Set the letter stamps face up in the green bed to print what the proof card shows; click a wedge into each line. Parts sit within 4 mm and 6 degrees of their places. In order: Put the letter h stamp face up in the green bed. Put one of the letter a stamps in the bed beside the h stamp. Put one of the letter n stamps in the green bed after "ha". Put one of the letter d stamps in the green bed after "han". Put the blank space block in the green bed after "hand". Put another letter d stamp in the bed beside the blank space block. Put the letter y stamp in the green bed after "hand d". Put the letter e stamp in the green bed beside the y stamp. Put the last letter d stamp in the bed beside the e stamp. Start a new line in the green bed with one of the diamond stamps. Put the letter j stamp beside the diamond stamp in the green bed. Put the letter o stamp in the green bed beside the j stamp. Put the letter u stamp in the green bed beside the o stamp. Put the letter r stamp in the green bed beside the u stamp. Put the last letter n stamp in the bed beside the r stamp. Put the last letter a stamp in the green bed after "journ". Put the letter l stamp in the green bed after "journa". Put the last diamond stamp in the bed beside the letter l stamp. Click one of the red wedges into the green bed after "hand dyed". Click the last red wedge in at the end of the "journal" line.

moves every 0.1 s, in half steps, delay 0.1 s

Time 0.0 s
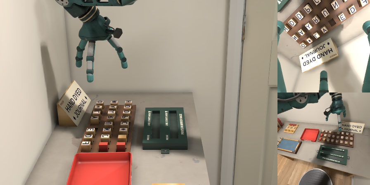C522 R465598545500600500406500465148t500416653i573542653m427542653e507529512

hold
R498502504502504502500t500506500i495497500m505497500
R495508511503512508500t500512500i490494500m510494500
R489516527506528517500i490494500m510494500
R485524543509544525500t500509500i491495500m509495500
R483524556512558532500t500506500i491495500m509495500
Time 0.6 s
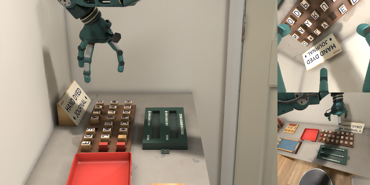C522 R463600548492600504403493478128t500427653i563536653m437536653e508530513

R486528567512570536500t500505500i491495500m509495500
R492526574512580538500t500505500i491495500m509495500
R500524574510586535500t500507500i491495500m509495500
R510522572504588533500t500508500i490495500m509495500
R518520569501590530500t500508500i490494500m510494500
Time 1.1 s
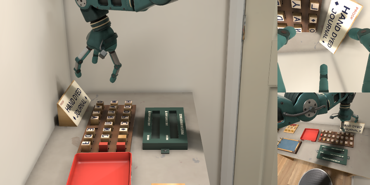C522 R460607565473593525412466534106t500435653i551530653m449530653e515536522

R529520564497592526500t500508500i490494500m510494500
R536520556493594523500t500508500i490494500m510494500
R543522549490594521500t500508500i490494500m510494500
R548522540484596518500t500508500i489494500m511494500
R549522530480596518500t500511500i489494500m511494500
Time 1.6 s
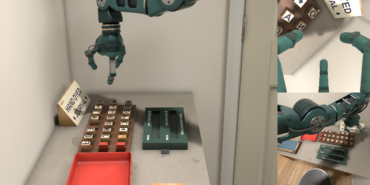C522 R469612582484589542484455588072t500449653i535520653m464521653e524542529

R548522522474596517500t500512500i489493500m511494500
R547522509468594514500t500512500i493496500m510494500
R542516501464592514500t500513499i495497499m505497499
R537514494462588512500t500513499i496498499m504498499
R529510489460578512500t500505499i493496498m507496498
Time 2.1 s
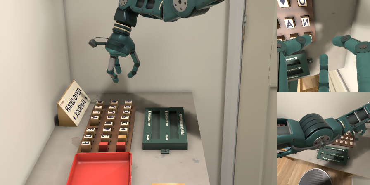C522 R480617585500597526557479579043t500465653i524514653m477513653e533548535

R519506488467558508500t500514494i478487489m522488489
R511504491477538505500t500503500i500500501m500500501
R503500494488522503500t500507498i494497497m506497497
Rt500514495i488493493m511494493
Rt500498502i507504503m493504503
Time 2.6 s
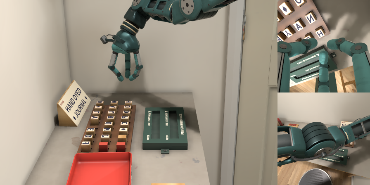C522 R485619582500600500589500546018t500478650i513508649m487507649e539550538

hold
Rt500491505i512507506m487507506
R502504500504500500500t500495502i508505502m492505502
R500508498508500501500
R501520494514498500500t500498500
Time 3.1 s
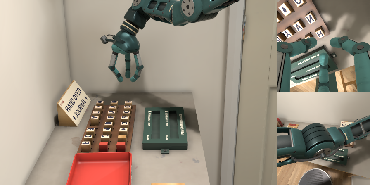C522 R485620582500600501589499546031t500476653i520512652m479512652e539551537

R501528490522498499500
R501540488528500499500
R501546488534500498500
R499546488536500498500
R499544488532500500500
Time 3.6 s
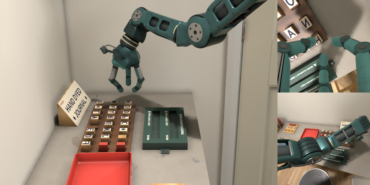C522 R485629581501597525588487545035t500474652i523513652m478513652e543566526

R501534492524500499500
R501522494518500500500
R500510498
R500504498504500500500
hold
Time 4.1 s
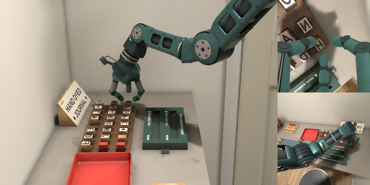C522 R485635579501591541588480542035t500474652i523513652m478513652e546575516

hold
R500502500
R500512500
R498520500
R498522500
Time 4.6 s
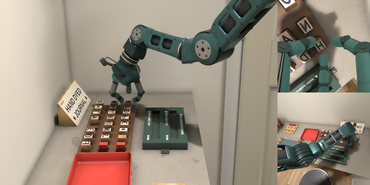C522 R485637579501591541588480542035t500474652i523513652m478513652e546575516

R500518500t500503500i498499500m502499500
R500512500t500508500i493496500m507496500
Rt500505500i497498500m503498500
R500502500t500504499i494496498m506497498
Rt500504497i494497496m507496496
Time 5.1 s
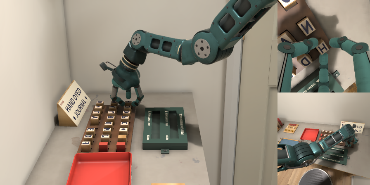C522 R485640579501591541588480542027t500479653i518511653m480511653e546575516

Rt500506497i493496497m509495496
R500498500
R500486500m507496498
R502472498
R509456495
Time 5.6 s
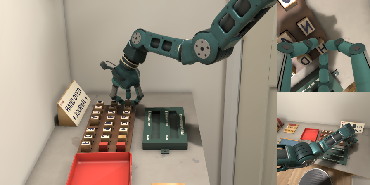C522 R485638579501591541588480542020t500479652i511507649m482511652e546575516

R517450488
R535462476
R550482465
R563494457
R570498452
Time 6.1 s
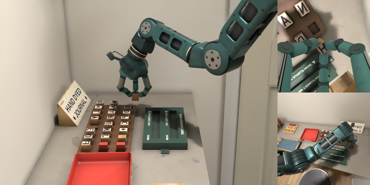C522 R493630574501591541588480542020t500479652i511506649m482511653e552581511

R568500453
R559502460
R541508473
R526514483
R511520493
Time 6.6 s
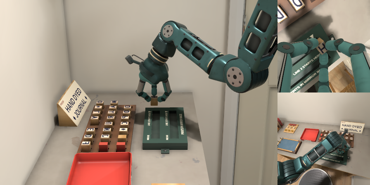C522 R508630564501591541588480542020t500479652i511506649m482511653e565589499

R504520498
R500512500
R500504500
hold
hold
R492506499496500481500m507495496
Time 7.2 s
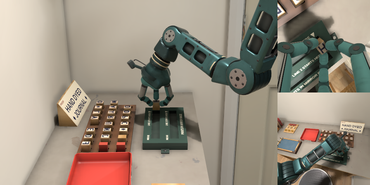C522 R509634563501591541588480542020t500479652i511506649m482511653e566590498

R488512499496502465500
R488512499497502470500
R492510499498500484500
R496506500498500498500
R500502500501500510500
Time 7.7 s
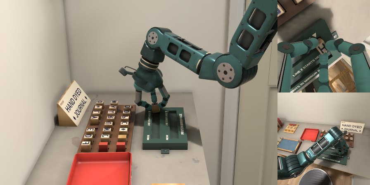C522 R507636563519590539584465542020t500479652i511506649m482510652e558586502

R508504501501500522500
R510508501501500528500t500504499m505496498
R510512503501500522500t500501500m502499500
R506510505501500512500t500499500m499500500
R502506504i501501500m499501500
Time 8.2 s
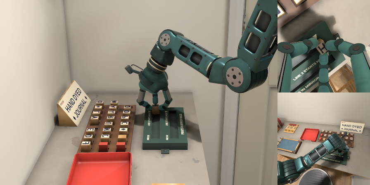C522 R508637563505592539588477542020t500479652i511506649m482510652e565589499

Rt500498499i502501500m498501499
Rt500498499i503502500
R500498500t500497500m498501500
R500486500t500499500i504502501
R498472500t500499501i506503502
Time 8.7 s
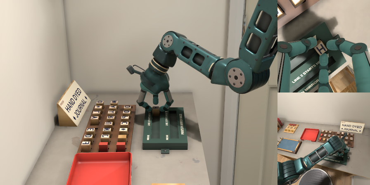C522 R509638564502592539589480542026t500476652i514508649m479512652e565589499

R490468501502500500500i506504502
R480474502i506503502
R461482506504500500500
R443488508506500501500
R426494510508500499500
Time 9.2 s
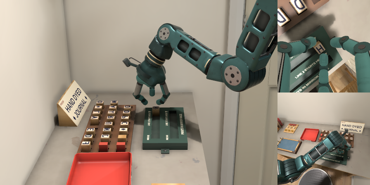C522 R504632564502591540589479542033t500475653i521512652m478512652e563588501

R418498511508498499500i501501501
R414500510508498501500
R416500511508498501500
R422504509506500501500
R435508509506500501500
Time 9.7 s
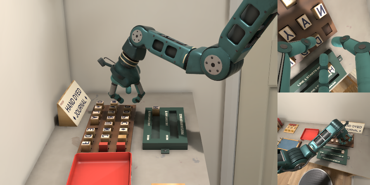C522 R484631567503588547588476541034t500475653i522513653m478512652e549581506

R453516507
R471520503504498502500
R488514501
hold
hold
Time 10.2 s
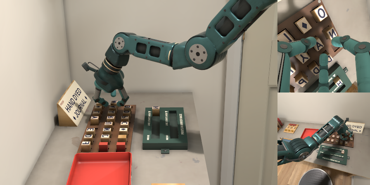C522 R472635569502587550588475540034t500475653i522513653m478512652e541576509

hold
R498510500
R498520502
R498522502
R500518500t500503500i497498500m502499500
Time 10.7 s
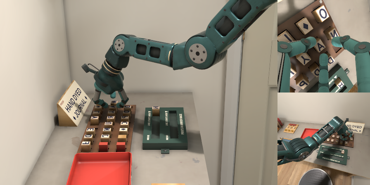C522 R472637569502587550588475540034t500475653i522513653m478512652e540575509

R500512500t500509500i492496500m507496500
R500508500t500502499i498499499m501499499
Rt500505498i494496497m506496498
Rt500505497i494497496m507496496
Rm507496497
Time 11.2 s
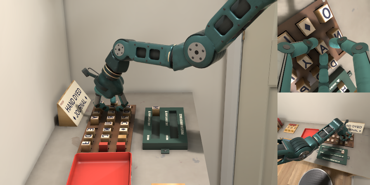C522 R472640569502587550588475540026t500478652i518510652m481511652e540575509

R500498500i497498499
R500486498
R502472498
R508456497
R521452492
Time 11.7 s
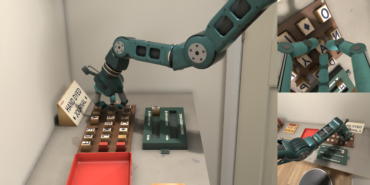C522 R472637569501587550588475540021t500479652i512507649m482511652e540575509

R540462486
R559480479
R573494474500502498500
R580500471
R584500469
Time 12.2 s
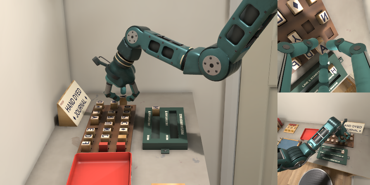C522 R484629565502587550588475540021t500479652i512507649m482511652e550583503

R584500469
R578500473
R565502477
R546508483
R529514489
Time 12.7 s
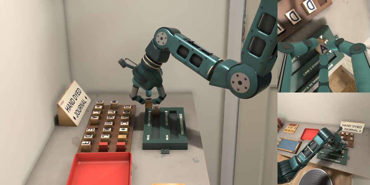C522 R504629557502586550588475540021t500479652i512507649m482511652e567591493

R515516496
R504518498
hold
R498504500
hold
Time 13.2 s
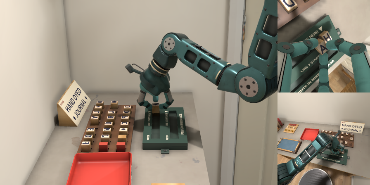C522 R508633556502587550588475540021t500479652i512507649m482511652e570592490

R500500500
R500500500500500498500
R496506502502498484500
R491512505503496472500
R491514505501498474500
R494512503500500484500
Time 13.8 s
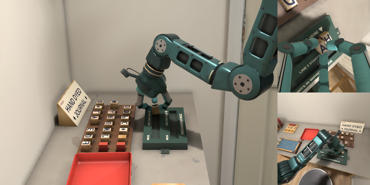C522 R507635557513585552584463541021t500479652i512507649m482511652e566591492

R498508502500500498500
R500504500501500510500
R506506501501500522500
R510508499501500528500
R510510501499500522500
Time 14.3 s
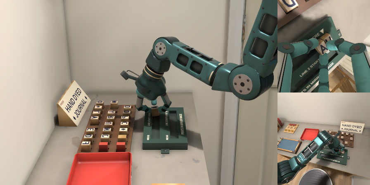C522 R507637557508585552586468540021t500480652i512507649m481511652e566591492

R504510504501500512500t500503499m505497498
R501506508t500501500m502499500
R501504508t500499500m499500500
Ri501501500m499501500
Rt500498499i502501500m498501499
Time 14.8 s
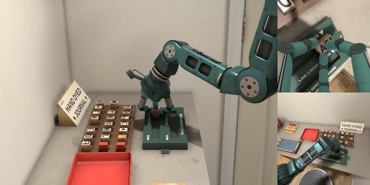C522 R508638558501586552588475540023t500478652i512507649m480511652e571592490

Rt500498499i503502500
R500498500t500498500m498501500
R500484500i504502501
R498470498t500499501i505503502m500500501
R493468493t500499500i506503502
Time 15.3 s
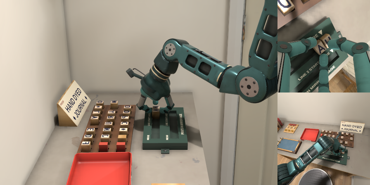C522 R508636558501586552588475540029t500476652i516509650m478513652e571592490

R483476486t500499500i505503502m500500501
R467482474t500499500
R452488460
R439494449498500500500
R432500444
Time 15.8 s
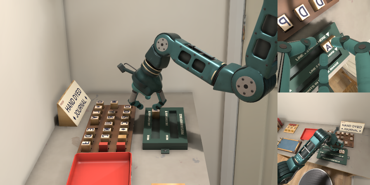C522 R500631552501586552588475540034t500475652i522512652m478513653e568591490

R428500441
R428500439498500500500
R428500439
R430500442498500500500
R438504447
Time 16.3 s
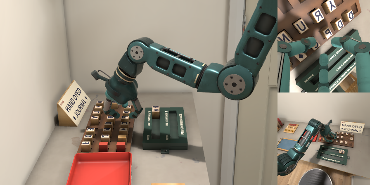C522 R482631536502586551588475540034t500475652i522512652m478513653e558589489

R445508455
R459516467
R474518479498500500500
R491514489
R496504498
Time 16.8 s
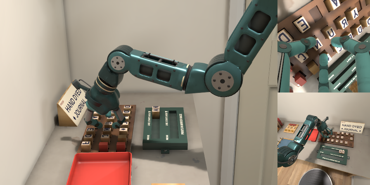C522 R471635527502587550588474540034t500475652i522512652m478513653e549586488

hold
hold
R498510500
R496520502
R498522502
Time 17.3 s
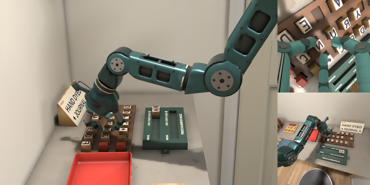C522 R470636527502587550588475540034t500475652i522512652m478513653e548586488

R500518500t500502500i498499500m503498499
R500514500t500508500i494496500m508495499
Rt500504500i497499500m503498499
R500502500t500503499i495497498m506497498
Rt500503497i496497497m507496496
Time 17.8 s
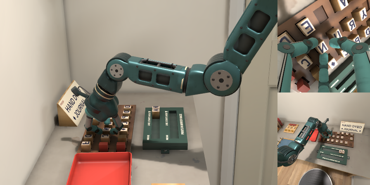C522 R470640527502587550588475540026t500478653i518510652m481511653e548586488

Rt500506498i494497498m509495497
R500498500m507496497
R500486500m506496498
R502472500
R509458505
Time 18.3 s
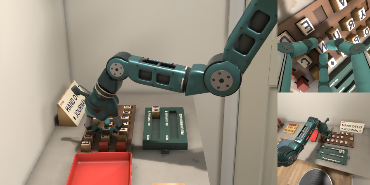C522 R470638527502587550588475540021t500478652i512507650m482510652e548586488

R523452513
R541462527
R560480539
R575494547
R584498554502502500500
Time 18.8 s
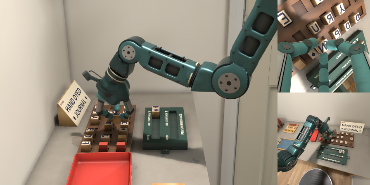C522 R480629533502587549588475541021t500479652i512507650m482510652e554588489

R590500557
R588500554
R581500550
R569502544
R549508532
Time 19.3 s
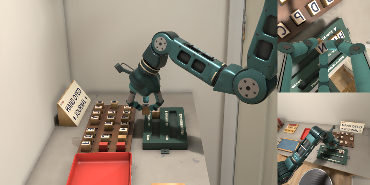C522 R502629547501587550588475540021t500479652i512507650m482510652e568592488

R530514520
R515518508
R506518503
hold
hold
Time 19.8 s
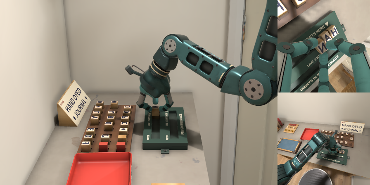C522 R508633551502587550588475540021t500479652i512507650m482510652e572592487

hold
R498502500
Re500492500
Re502484498
Re504474498
Re504470496
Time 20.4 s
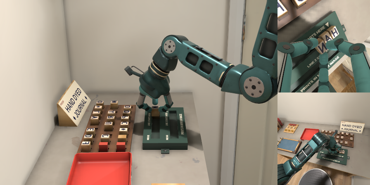C522 R508633551502586550588475540021t500479652i512507650m482510652e572591487

Re504464496
Re504462496
Re502460498
Re502460498
Re500464500
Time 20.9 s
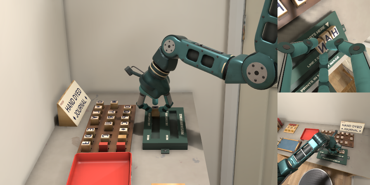C522 R508633551502586550588475540021t500479652i512507650m482510652e573582487

Re500468500
R500498500e500476500
Re500482500
hold
hold
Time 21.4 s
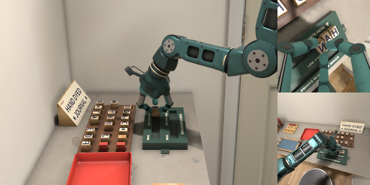C522 R508633551502586550588475540021t500479652i512507650m482510652e573574487

hold
hold
R498504502500498484500
R496510504501496470500
R491512505501496472500
R494510503500498484500
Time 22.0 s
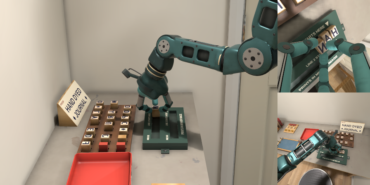C522 R508634551510586551585466541021t500479652i512507650m482510652e569573489

R496506502500500500500
R500504498501500512500
R508506499499500522500
R510508499501500528500
R508510501501500522500
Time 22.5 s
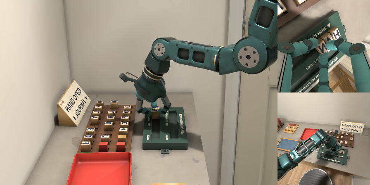C522 R507636552509586551585467541020t500479652i512507650m482510652e569573489

R506508505t500504498m505496498
R501506508t500501499m502499499
R501504508500500502500t500499500m499500500
Rt500499500i501501500m499501500
Rt500498500i502501500m498501500
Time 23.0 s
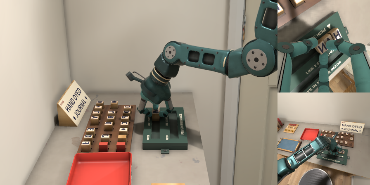C522 R508638553500586551588475541022t500478652i512507650m481511653e573574487

R500500500t500498500i503502500m498501500
R500498500t500497500i504502500m497502500
R500484500t500498500i505503501m498501500
R498472502i506503502
R491470505i505503502
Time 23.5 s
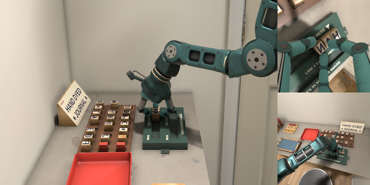C522 R508637553500586551588476541030t500474653i516509650m478513653e573574487

R483476512i504502502
R467484522500502498500i503502501
R450490533498502498500
R437494539
R431498544498500500500
